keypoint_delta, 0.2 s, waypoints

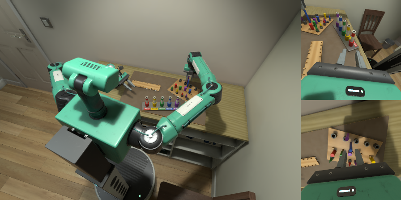R 298 919 897, 0 100 0, 96 0 -27, 26. L -151 909 794, 74 44 -51, -56 0 -83, 30. Base. Camera 1044, -1 80 60, 100 1 0

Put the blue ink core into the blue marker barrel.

R500509501500500500500500501 L500500500500500500500500500
